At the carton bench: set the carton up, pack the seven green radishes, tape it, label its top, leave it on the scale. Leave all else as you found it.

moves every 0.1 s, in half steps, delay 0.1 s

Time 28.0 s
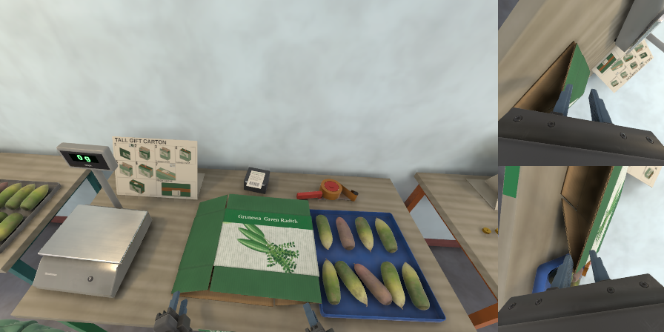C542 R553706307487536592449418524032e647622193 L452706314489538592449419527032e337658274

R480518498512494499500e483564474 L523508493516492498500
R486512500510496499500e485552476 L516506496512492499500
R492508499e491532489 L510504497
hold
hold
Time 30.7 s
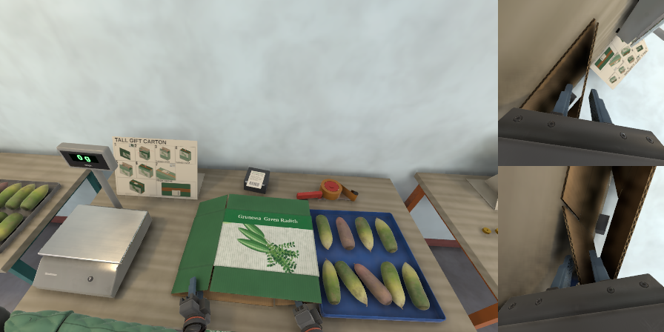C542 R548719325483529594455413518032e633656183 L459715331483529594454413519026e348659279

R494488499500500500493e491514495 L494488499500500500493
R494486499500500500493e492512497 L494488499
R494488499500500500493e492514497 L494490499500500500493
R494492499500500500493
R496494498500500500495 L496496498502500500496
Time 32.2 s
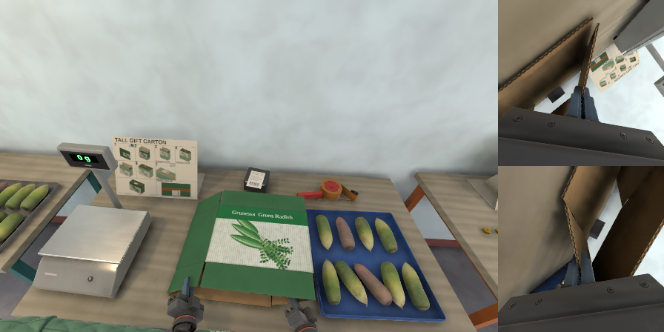C542 R542712324485528595428431509003e633656185 L451707330486529595428431510003e336660271

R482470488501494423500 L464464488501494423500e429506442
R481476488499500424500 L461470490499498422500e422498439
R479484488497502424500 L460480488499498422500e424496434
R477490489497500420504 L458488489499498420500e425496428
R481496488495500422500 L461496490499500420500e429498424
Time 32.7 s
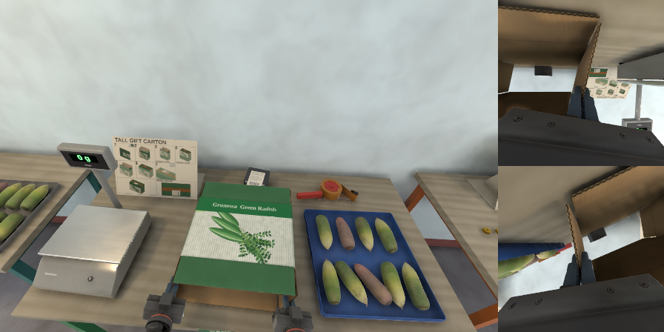C542 R537706321504534594400495506005e632653198 L442700327504536593400495506004e315660254

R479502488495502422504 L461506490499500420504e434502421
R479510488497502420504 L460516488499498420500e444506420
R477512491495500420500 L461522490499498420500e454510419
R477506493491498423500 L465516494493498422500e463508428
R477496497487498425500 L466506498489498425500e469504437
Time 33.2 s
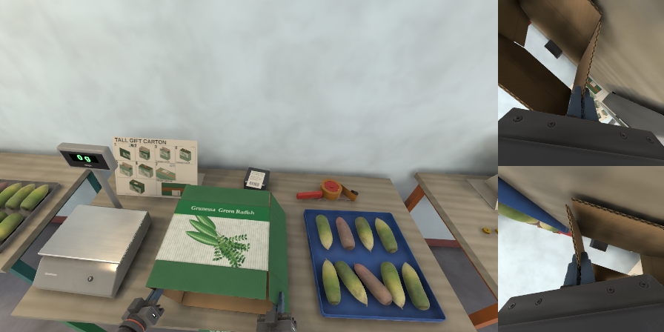C542 R532708319525528592418557505003e624661208 L433703325526529592418557505003e302660237

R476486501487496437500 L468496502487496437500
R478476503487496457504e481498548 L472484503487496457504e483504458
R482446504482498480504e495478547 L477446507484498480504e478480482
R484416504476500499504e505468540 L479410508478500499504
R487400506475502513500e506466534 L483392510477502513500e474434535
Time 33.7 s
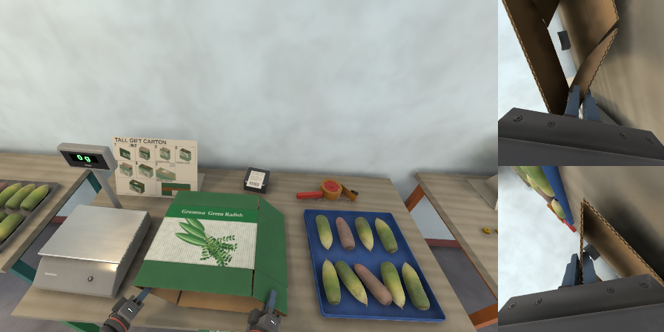C542 R525700319536531588449585490008e619659221 L424698326536531588449586490008e291652228

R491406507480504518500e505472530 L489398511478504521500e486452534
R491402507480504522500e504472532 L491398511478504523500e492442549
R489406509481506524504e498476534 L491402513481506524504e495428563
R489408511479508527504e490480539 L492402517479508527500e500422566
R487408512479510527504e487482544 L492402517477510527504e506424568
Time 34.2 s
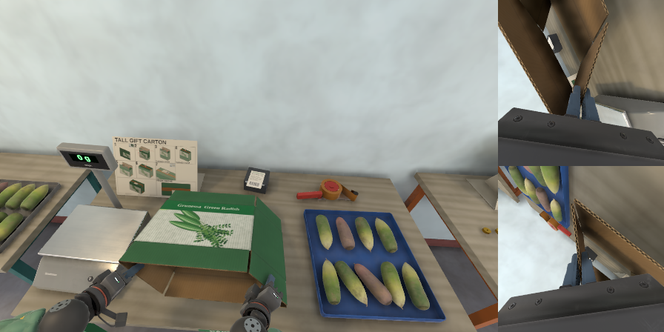C542 R522678321532554578434571477005e620654228 L421675329532554578434572477005e288638237

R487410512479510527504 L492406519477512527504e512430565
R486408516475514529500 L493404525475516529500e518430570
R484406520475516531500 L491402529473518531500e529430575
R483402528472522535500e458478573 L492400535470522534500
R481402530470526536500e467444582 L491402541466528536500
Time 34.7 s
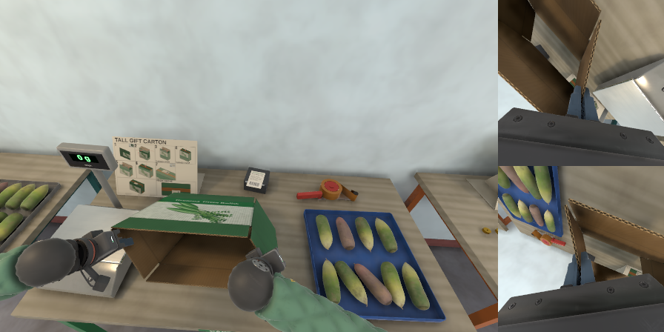C542 R518654326523579557415545473003e613650243 L419650335523578557415545473003e291618254

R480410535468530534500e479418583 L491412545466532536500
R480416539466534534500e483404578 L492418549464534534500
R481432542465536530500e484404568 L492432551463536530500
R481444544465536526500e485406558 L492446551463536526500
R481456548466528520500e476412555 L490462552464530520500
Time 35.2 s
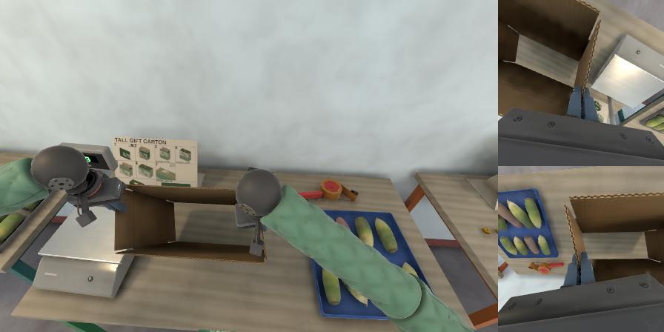C542 R512630338506598517400507495003e606624267 L416627350507598518400508496003e308598278

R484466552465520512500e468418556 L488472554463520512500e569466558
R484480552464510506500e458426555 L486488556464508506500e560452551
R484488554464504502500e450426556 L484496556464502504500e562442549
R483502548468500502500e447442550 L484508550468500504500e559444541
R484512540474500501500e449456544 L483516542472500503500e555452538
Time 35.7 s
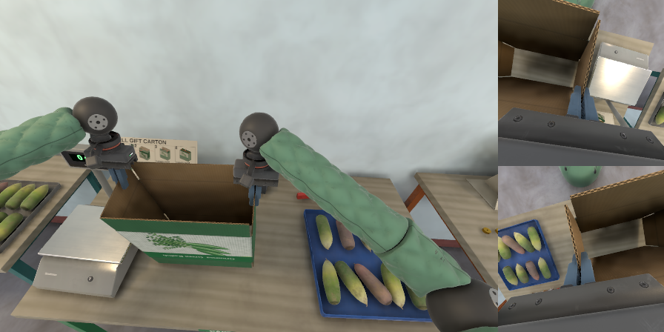C542 R508625351498599484400500507003e599606278 L413624364499599484400501508003e319588288

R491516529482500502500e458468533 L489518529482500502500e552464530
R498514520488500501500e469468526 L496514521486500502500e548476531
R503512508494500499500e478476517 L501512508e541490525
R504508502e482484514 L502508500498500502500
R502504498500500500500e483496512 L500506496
